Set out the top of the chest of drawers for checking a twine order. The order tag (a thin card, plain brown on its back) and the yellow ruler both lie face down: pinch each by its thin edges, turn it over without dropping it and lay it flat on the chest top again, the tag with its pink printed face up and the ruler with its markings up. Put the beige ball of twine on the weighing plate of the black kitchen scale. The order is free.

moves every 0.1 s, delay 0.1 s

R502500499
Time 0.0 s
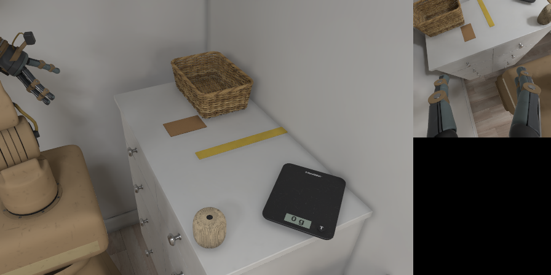C537 R402605450566573518516510402106t500437622i510562623m490562623e396546399

hold
R502501499501502502500
R502504498503505504500
R502506497504508506500
R503508496506512509500
R503511495508516512500
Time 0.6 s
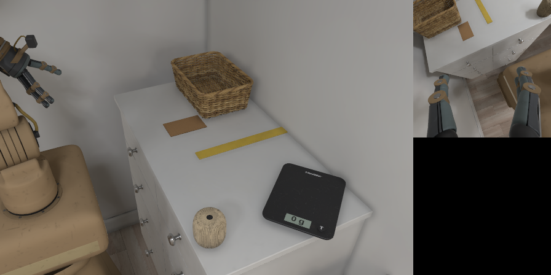C537 R402607450563576517509514401106t500437622i510562623m490562623e396546399

R502512494509520514500
R500513493511524516500
R499514493512528518500
R498514494513533520500
R496514495514539522500
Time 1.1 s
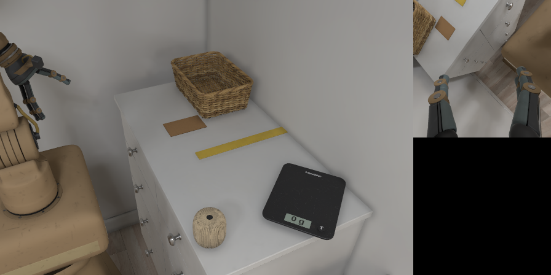C537 R402614446545589510463529412106t500437622i510562623m490562623e400545397

R494512497514544523500
R492509499515548524500
R492507503515553525500
R494506511514558527500
R498505522514563530500
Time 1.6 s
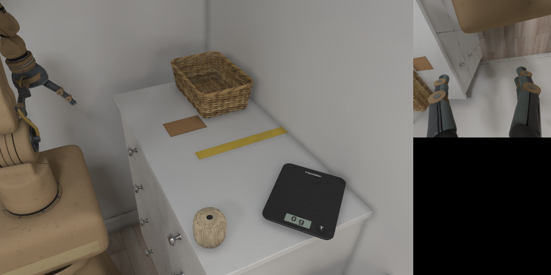C537 R396621447507599514400508494106t500436622i510562623m490562623e406543391

R505503534514567531500
R518501541515571532500
R533498542516574532500
R550495538517577532500
R565494529518578531500
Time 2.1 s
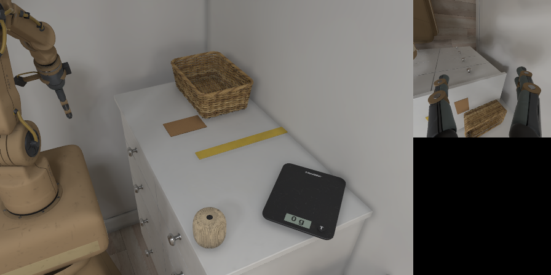C537 R402622465488589544467454583106t500436622i510563623m490562623e408544394

R578495517520578529500
R587497501522577526500
R592499483523576522500
R591500466524573518500
R585503450523571513500
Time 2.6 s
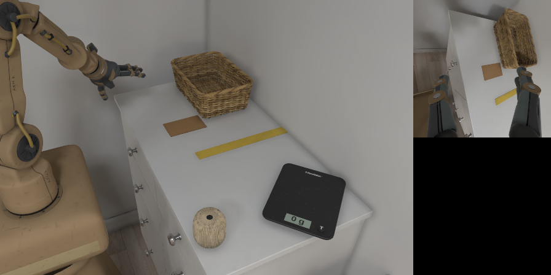C537 R446619472533569564587452508106t500436622i510563623m490563623e414545397

R577506436522568508500
R566508426519565502500
R553508420516561497500
R538507419512556494500
R525505423509549492500
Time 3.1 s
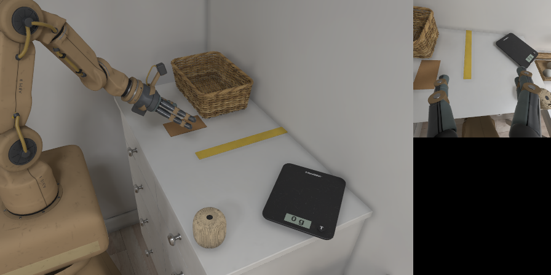C537 R486621436580558515530484406106t500436622i510563623m490563623e421547400

R513503431506542491500
R505501441503536492500
R500500451501529493500
R498500463500522493500
R498500474500516495500
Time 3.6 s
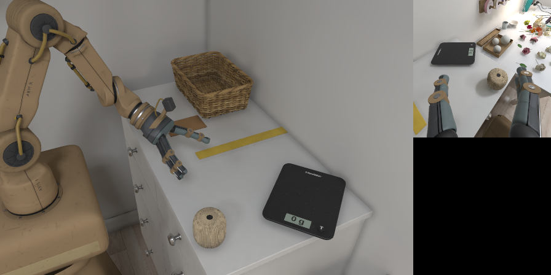C537 R493622399578548461456497410106t500436622i510563623m490563623e428549401

R499500485500509497500
hold
R500501499499501500500
hold
hold
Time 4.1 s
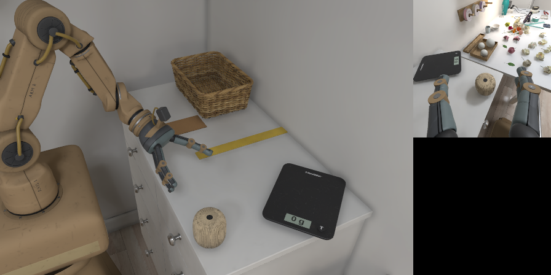C537 R491622391574544448443500418106t500436622i510563623m490563623e430551402

R502500500
hold
R501501499
R501506499e500506500
R501514499e499514500
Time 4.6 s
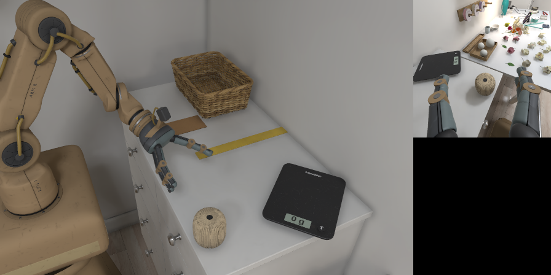C537 R491622391574544448443500418106t500436622i510563623m490563623e430551402

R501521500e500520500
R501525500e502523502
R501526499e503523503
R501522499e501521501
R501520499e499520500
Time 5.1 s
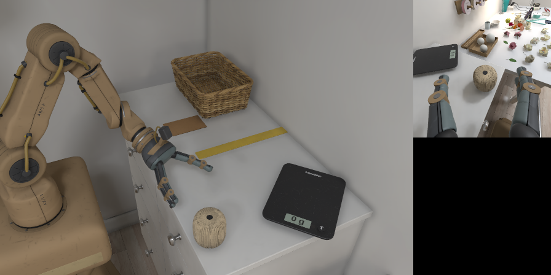C537 R491635391574544448443500418106t500436622i510563623m490563623e432562403

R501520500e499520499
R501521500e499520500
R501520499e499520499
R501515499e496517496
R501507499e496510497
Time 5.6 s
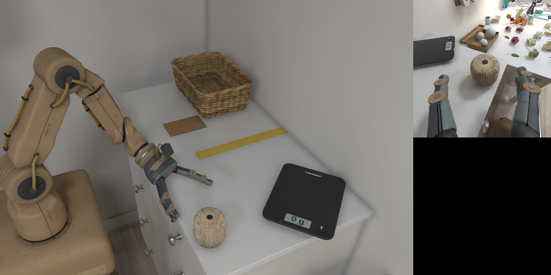C537 R492646391574544448443500418106t500436622i510563623m490563623e431573403

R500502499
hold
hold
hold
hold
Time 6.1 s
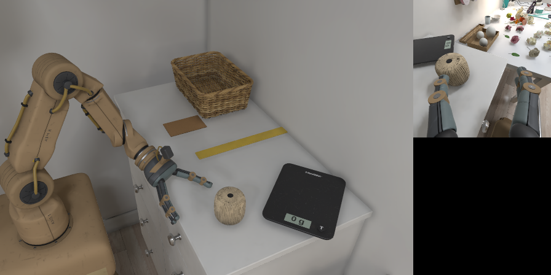C537 R491647391574544448443500418106t500436622i510563623m490563623e430575402

hold
R507501507500496500500t500504500i500496500m500496500
R513503515500492500500t500505500i500495500m500495500
R519505520501489500500t500505500i500495500m500495500
R523508521501488500500t500503501i500498501m500498501
